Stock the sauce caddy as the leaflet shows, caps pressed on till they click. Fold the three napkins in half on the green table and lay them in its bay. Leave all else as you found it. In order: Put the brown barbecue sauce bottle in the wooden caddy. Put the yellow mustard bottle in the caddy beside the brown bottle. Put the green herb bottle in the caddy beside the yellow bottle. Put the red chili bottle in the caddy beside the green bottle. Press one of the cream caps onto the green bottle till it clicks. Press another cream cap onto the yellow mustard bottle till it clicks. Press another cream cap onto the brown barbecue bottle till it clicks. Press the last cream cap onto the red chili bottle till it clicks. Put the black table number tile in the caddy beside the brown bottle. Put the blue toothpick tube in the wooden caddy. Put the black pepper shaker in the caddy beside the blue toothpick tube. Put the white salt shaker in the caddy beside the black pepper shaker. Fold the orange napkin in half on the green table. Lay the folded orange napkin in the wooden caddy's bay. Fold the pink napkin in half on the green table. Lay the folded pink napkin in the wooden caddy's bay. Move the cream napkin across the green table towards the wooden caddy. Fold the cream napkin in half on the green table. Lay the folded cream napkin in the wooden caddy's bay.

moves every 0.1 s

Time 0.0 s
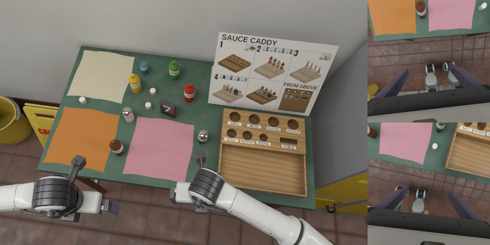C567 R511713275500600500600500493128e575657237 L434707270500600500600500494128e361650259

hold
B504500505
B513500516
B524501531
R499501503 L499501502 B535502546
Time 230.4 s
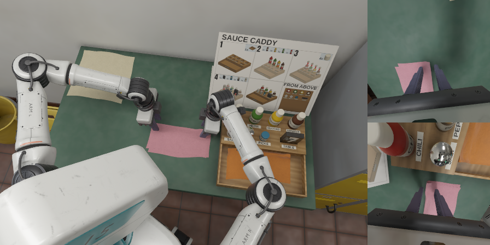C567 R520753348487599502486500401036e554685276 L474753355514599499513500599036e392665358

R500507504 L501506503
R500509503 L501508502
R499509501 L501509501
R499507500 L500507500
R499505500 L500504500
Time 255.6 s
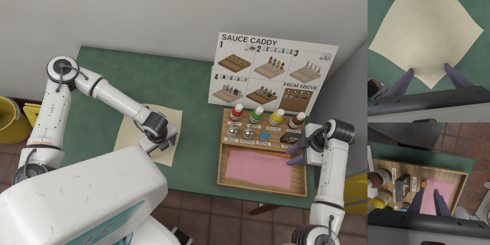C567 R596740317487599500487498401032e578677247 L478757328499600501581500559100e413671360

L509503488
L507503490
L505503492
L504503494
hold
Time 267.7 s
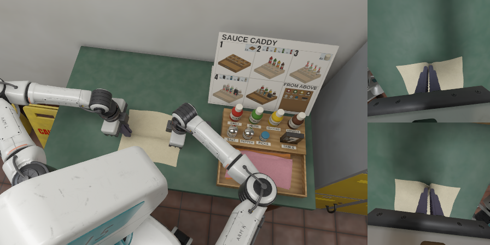C567 R491756338486599503482500402008e549687279 L445756346515599497518500598005e362675345

hold
hold
hold
hold
hold
hold
hold
hold
hold
hold
R501503500
hold
R500504501
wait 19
R501498500 L500497501
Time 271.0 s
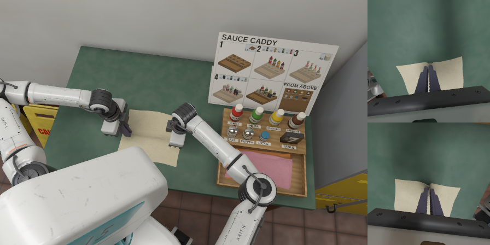C567 R491756338486599503482500402008e549687279 L445756346515599497518500598005e362675345

R502493499 L501492500
R503486499 L502486498500500500495
R503481498500499500500 L503482497
R504480497 L504481496500499500500
R506482495 L505481494
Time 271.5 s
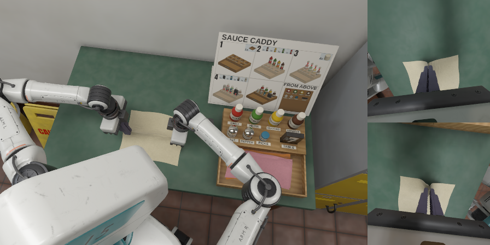C567 R493748337486599502482500402008e551683278 L446748345515599497517500599002e362673345

R508483493 L508482492
R510484490500499500500 L510484489
R511485487 L511486487
R513486486 L513487486
R514488485 L513488484
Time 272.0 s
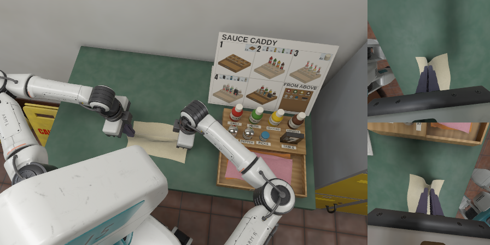C567 R498739331486599503483501401008e558679273 L452739339514599497517500599002e368670349

R514489484 L513488484
R514489484 L514488484e517488508
R514489485 L514489484500499500500e520487508
R514489484 L514489484
R514489484 L514489484
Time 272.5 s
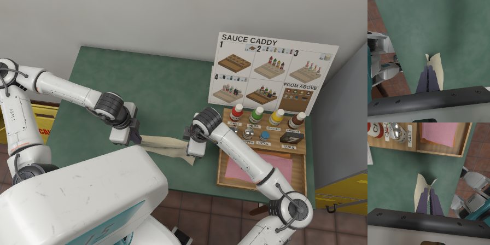C567 R506733322486599503483500401008e566676265 L460733330514599498516500599002e378665353

R514489484 L514489484
R514489484 L514488484
R513489486 L512489485
R511491488 L511491487
R508494490 L509493490
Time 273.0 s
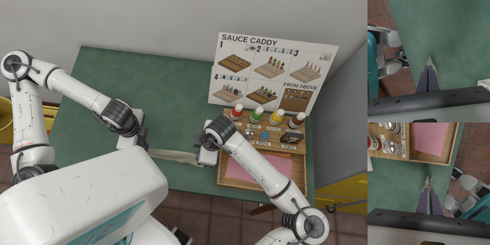C567 R514727314486599503483500401008e572674257 L467726321514599498516500599002e390659356

R506496493 L506495494
R503497497500499500500 L503498497499500499500
hold
R500500500
hold
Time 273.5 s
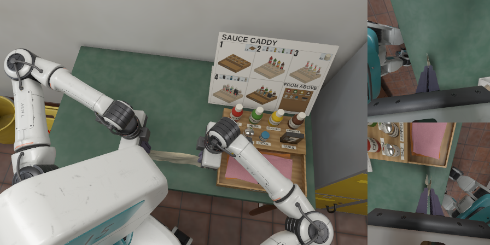C567 R515726312486599503484500401008e574674255 L469725320515599497516501599002e392659356

hold
hold
hold
hold
hold
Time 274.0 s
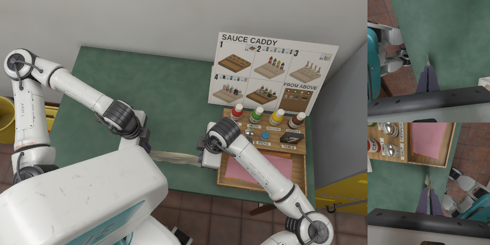C567 R515726312486599503484500401008e574674255 L469725320515599497516501599002e392659356

hold
hold
hold
hold
hold
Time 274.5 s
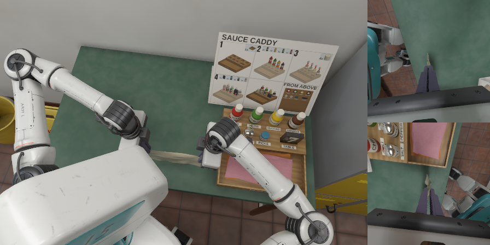C567 R515726312486599503484500401008e574674255 L469725320515599497516500599002e392659356

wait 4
R500500501 L500500501
R501503504 L500502504
R502506508 L501506509
R502508513 L502508513
R502510516 L502509515
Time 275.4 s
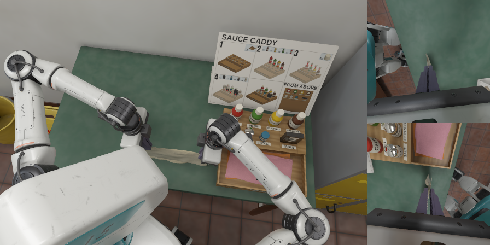C567 R516728317486599502484500401008e572675257 L469728324515599497516501599002e391661357

R502511516 L502511515500499500500
R502511516 L502511516
R503511516 L502511516
R502511515 L502511515
R502512515 L502512514
